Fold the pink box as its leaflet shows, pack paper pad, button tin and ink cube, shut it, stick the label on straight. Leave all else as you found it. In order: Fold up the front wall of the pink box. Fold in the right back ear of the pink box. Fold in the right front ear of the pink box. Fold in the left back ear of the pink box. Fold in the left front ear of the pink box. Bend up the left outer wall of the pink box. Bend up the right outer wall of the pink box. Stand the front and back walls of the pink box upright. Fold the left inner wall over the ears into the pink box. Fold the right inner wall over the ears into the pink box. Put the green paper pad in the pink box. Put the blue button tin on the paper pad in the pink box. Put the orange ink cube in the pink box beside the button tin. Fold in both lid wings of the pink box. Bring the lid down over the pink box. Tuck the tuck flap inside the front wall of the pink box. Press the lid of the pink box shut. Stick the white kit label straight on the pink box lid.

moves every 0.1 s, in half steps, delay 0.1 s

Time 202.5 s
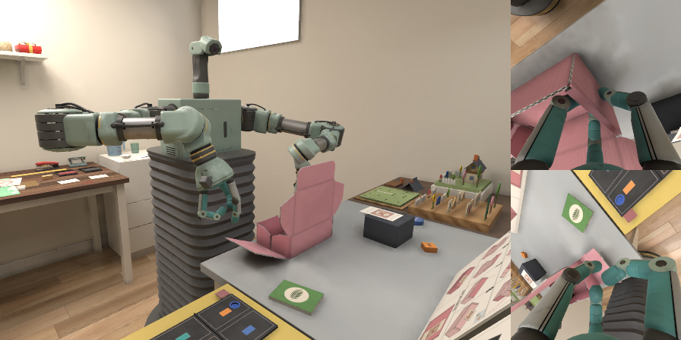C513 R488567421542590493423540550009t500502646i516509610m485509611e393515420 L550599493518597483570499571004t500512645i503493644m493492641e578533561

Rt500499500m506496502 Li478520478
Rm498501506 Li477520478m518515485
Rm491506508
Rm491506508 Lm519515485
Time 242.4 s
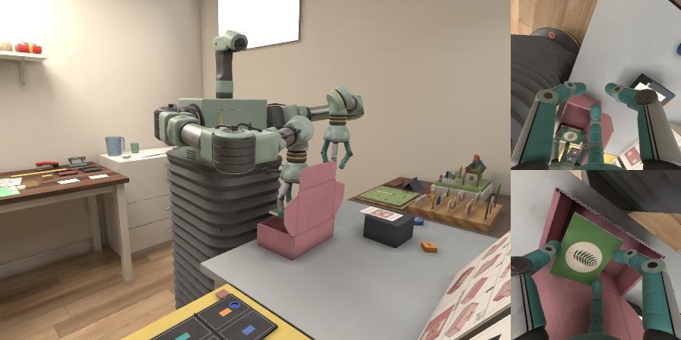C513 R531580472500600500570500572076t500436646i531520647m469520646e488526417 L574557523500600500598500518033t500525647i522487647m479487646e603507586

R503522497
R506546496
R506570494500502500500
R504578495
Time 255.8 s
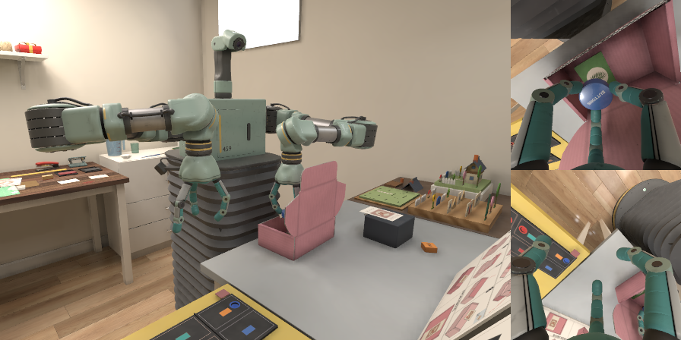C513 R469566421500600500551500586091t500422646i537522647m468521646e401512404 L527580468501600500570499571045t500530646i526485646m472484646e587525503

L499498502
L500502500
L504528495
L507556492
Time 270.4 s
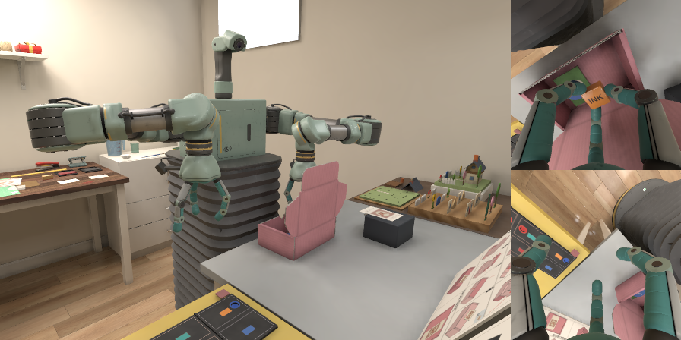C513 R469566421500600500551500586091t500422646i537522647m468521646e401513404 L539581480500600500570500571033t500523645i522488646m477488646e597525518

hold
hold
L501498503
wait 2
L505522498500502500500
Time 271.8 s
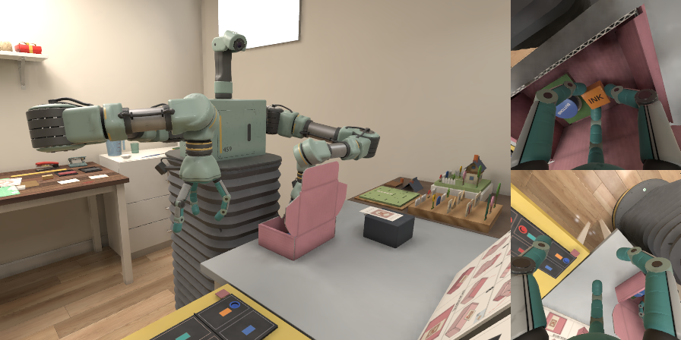C513 R469566421500600500551500586091t500422646i537522647m468521646e401513404 L540599478500600500571500570033t500523645i522488646m477487646e596536520

hold
hold
hold
hold
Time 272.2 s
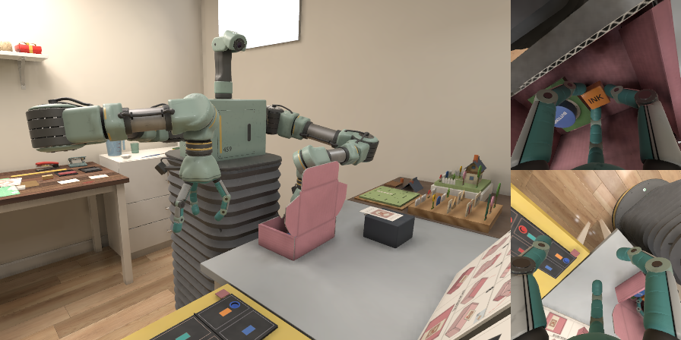C513 R469566421500600500551500586091t500422646i537522647m468521646e401513404 L540603478500600500571500570033t500523645i522488646m477487646e596539521

Lt500494498i487504495m513504495
Lt500498500i496502499m505502499
Lt500501500i501500500m499500500
Lt500502500i502499500m498499500
Lt500503500i502498500m497498500
Lt500504500i503498500m497498500
hold
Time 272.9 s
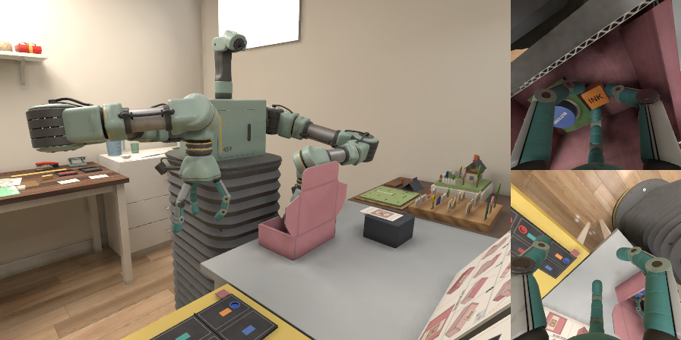C513 R469566421500600500551500586091t500422646i537522647m468521646e401513404 L540603478500600500571500570038t500525646i524486646m475486646e596539521

Lt500504500m499499500
Li501499500
Lt500503500i501499500
hold
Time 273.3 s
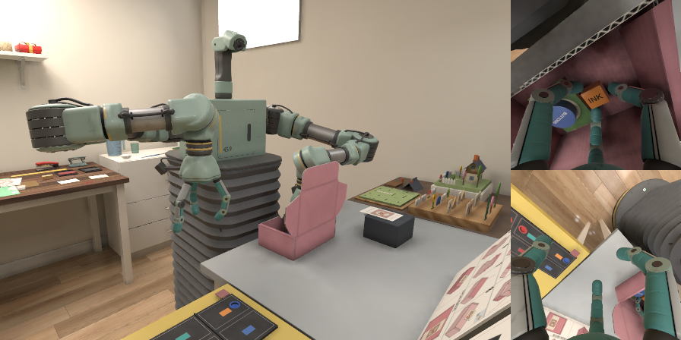C513 R469566421500600500551500586091t500422646i537522647m468521646e401513404 L540603478500600500571500570045t500530646i527485646m473485646e596539521

Lt500501501m499499500
Lt500501501
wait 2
L499462504
L499426504
L497394503e508426488
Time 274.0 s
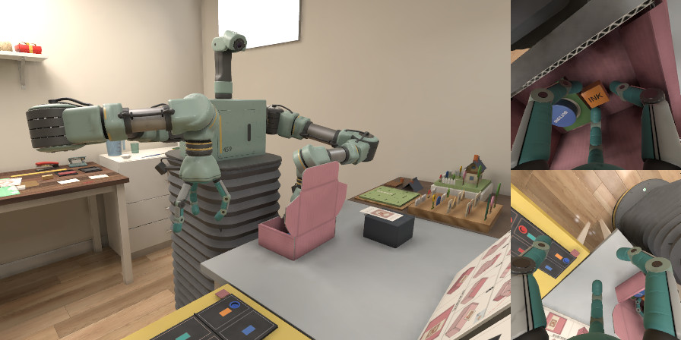C513 R469566421500600500551500586091t500422646i537522647m468521646e401513404 L540601478500600500571500570048t500532647i528484646m472484646e596538521

L499384508
L513386524500504500500
L532398543500508500500
L557420568500514500500
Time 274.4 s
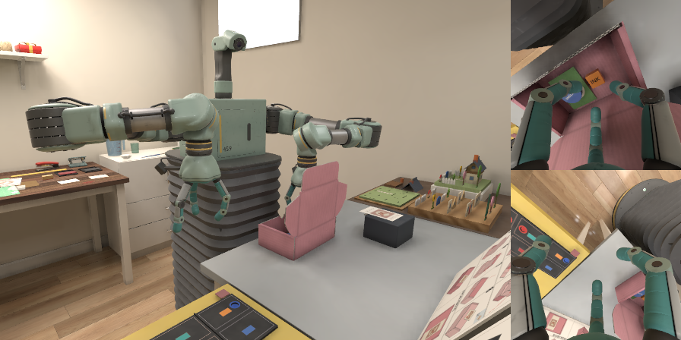C513 R469566421500600500551500586091t500422646i537522647m468521646e401512404 L541583480500600500572500569048t500532647i528484646m472484646e598527520

L575440588500518500500
L588454600500522500500
L593460604500522500500
L593464604502524501500
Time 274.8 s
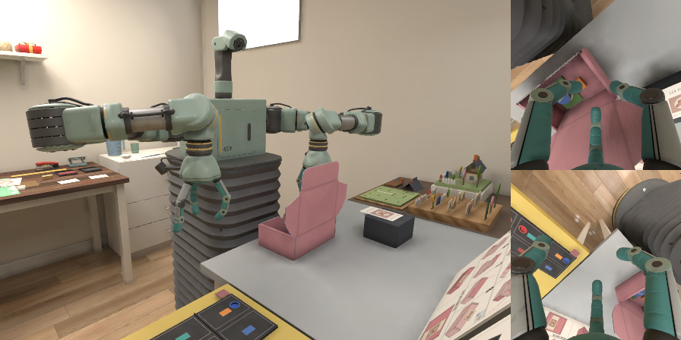C513 R469566421500600500551500586091t500422646i537522647m468521646e401512404 L553574492500600499578500562048t500532647i528484646m472484646e604518536

L593464604502524501500
L593466604503524499500
L590464605501522498500
L590464605501522498500
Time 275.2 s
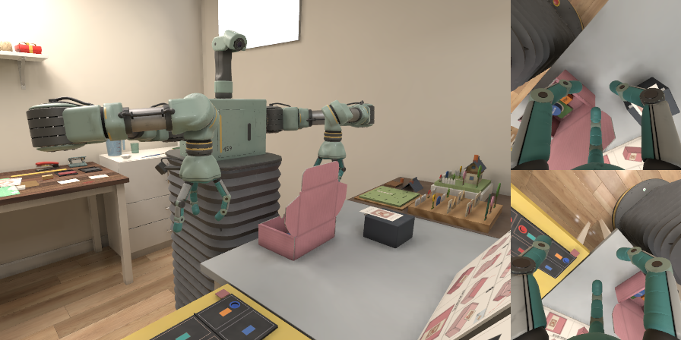C513 R469566421500600500551500586091t500422646i537522647m468521646e401512404 L568569508500600500586500552048t500532647i528484646m472484646e607513563

L586466600500522500500
L563476575
L536486542500510500500
L513492517
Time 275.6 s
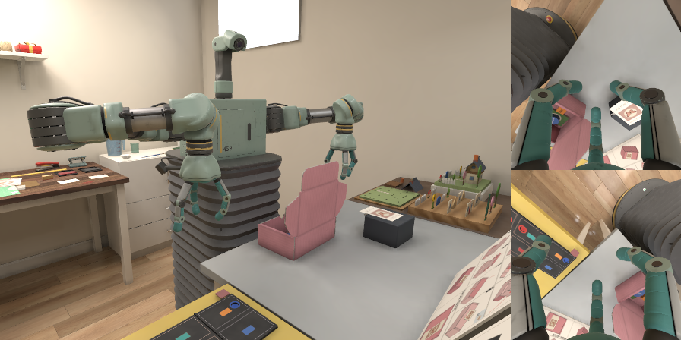C513 R469566421500600500551500586091t500422646i537522647m468521646e401513404 L580564522500600500590501543048t500532647i528484646m472484646e603511587

hold
hold
hold
hold
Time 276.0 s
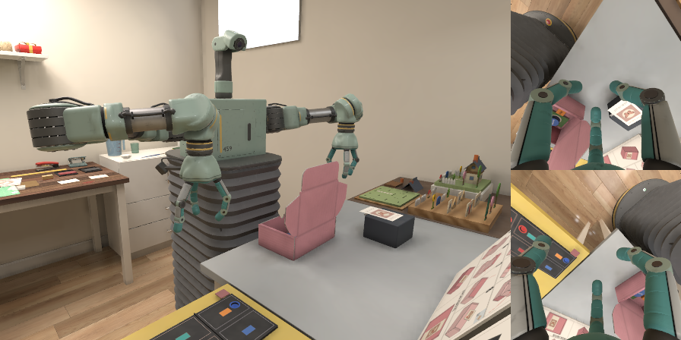C513 R469566421499600500551500586091t500422646i537522647m468521646e401513404 L581564523500600500591500542048t500532647i528484646m472484646e602511590

hold
R499494502 L497496501
R497486501e500482500 L497486501e501484498
R497472501e500468500 L497472501e501468496
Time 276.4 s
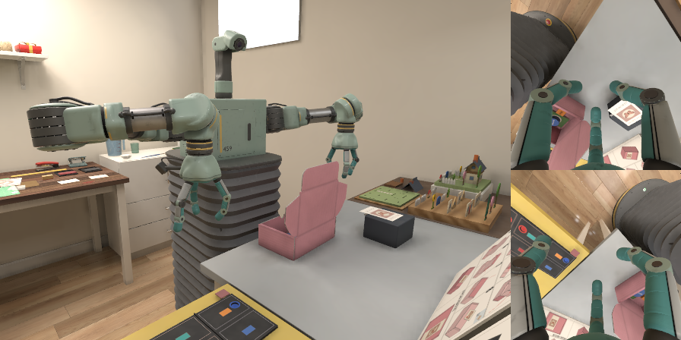C513 R469566421499600500551500586091t500422646i537522647m468521646e401512404 L581563523500600500591500542048t500532647i528484646m472484646e602511590

R497454501e500452500 L499454502e501450496
R497440501e500440500 L499440502e501438496
R499428502e502432501 L499428502e501432496
R499428502e502436501 L499430502e501436496
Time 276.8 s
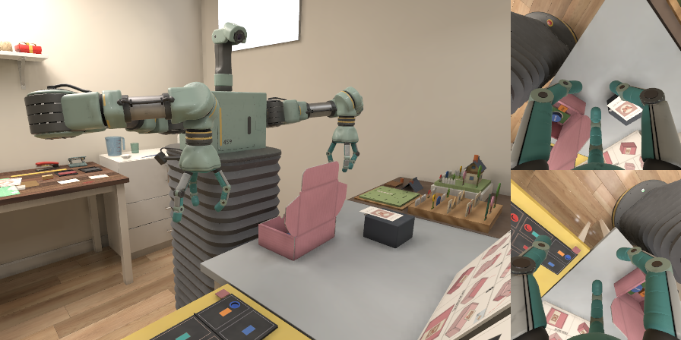C513 R469559421500600500551500586091t500422646i537522647m468521646e401506405 L581557523500600500591500542048t500532647i528484646m472484646e602505590

R499432502e503442499 L497432501e502442494
R499438502e503444499 L497438501e502444494
R499440502e503444499 L497438501e502442494
R497440501e500442500 L499440502e501440496
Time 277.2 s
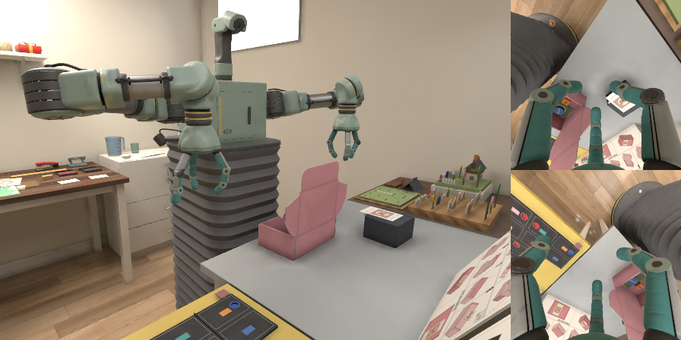C513 R469549421500600500551500586091t500422646i537522647m468521646e401496405 L581546523500600500591500542048t500532647i528484646m472484646e602495590

R497440501e500442500 L499440502e501442496
R497442501e500444500 L499442502e501444496
R499444502e500446500 L497444501e503446497
R499446502e503448499 L497446501e501446496
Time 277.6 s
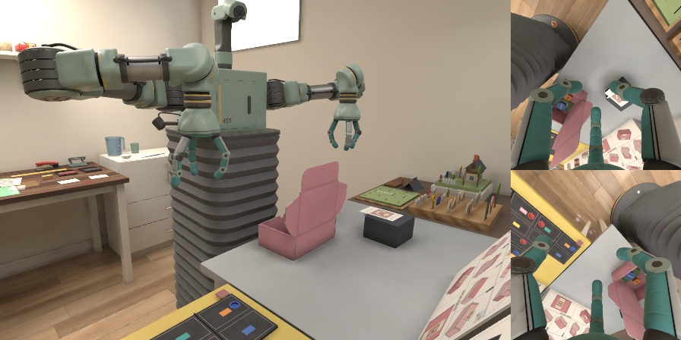C513 R469540421500600500551500586091t500422646i537522647m468521646e401487405 L581537523500600500591500542048t500532647i528484646m472484646e602486590

R499448502e503450499 L497448501e501448496
R499450502e503452499 L497450501e501450496
R497452501e500454500 L497452501e502452494
R497460501e500458500 L499460502e503458497
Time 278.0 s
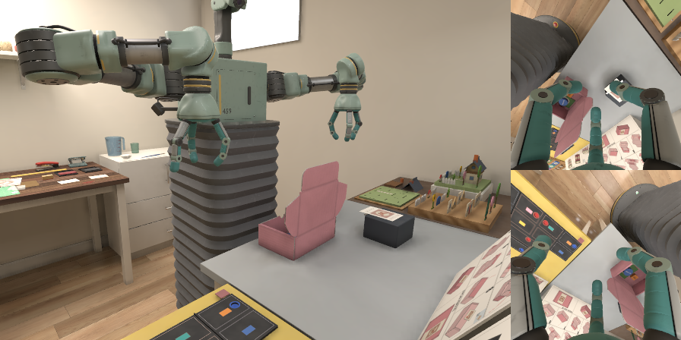C513 R469532421500600500551500586091t500422646i537522647m468521646e401479405 L581529523500600500591500542048t500532647i528484646m472484646e602478590

R497474501e500470500 L499474502e503470497
Le501484496
hold
hold
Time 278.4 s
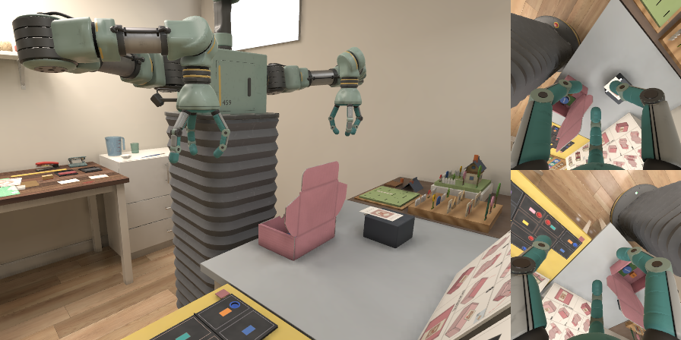C513 R469528421500600500551500586091t500422646i537522647m468521646e401473405 L581526523500600500591500542048t500532647i528484646m472484646e602473590

L497496501
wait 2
B498500501
B488501504
B472503509
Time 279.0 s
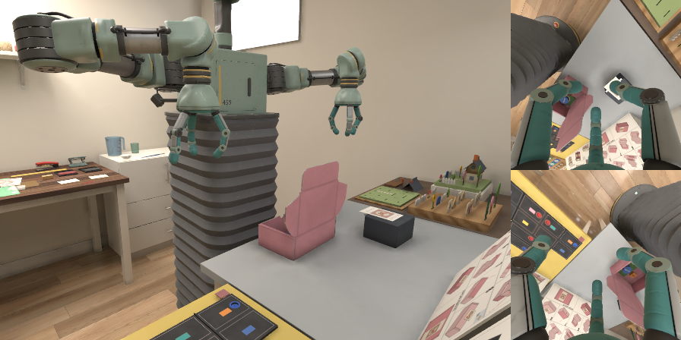C513 R469528421499600500551500586091t500422646i537522647m468521646e401474405 L581526523500600500591500542048t500532647i528484646m472484646e602473591

B457505513
B447505516
B443505518
B445505517
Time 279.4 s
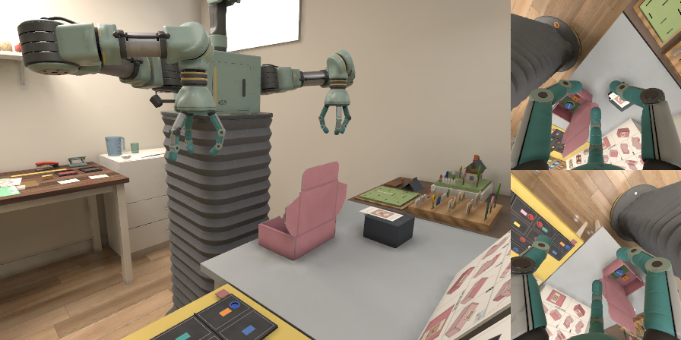C513 R462528437500600500548500588091t500422646i537522647m468521646e394473420 L571525544500600500589500545048t500532647i528484646m472484646e586473615

B455505514
B469503509
B486501505
hold
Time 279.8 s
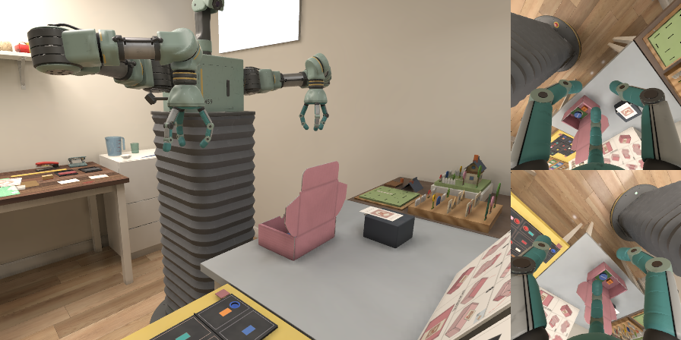C513 R455527452500600499545501589091t500422646i537522647m468521646e391474428 L560525562500600499588500548048t500532647i528484646m472484646e577473628

hold
hold
hold
R489492513499500497500
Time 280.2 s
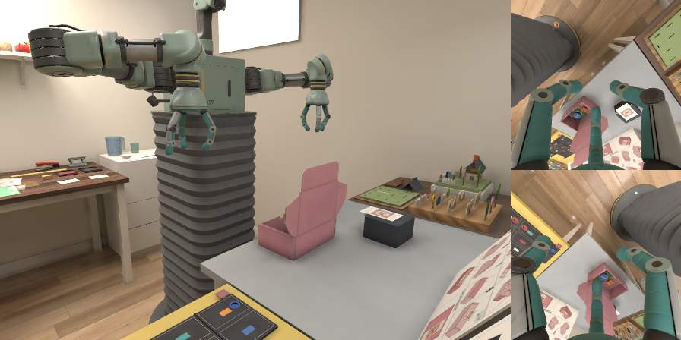C513 R458529449499600501544500590091t500422646i537522647m468521646e390474428 L562526559500600500587500549048t500532647i528484646m472484646e576473629

hold
hold
hold
hold
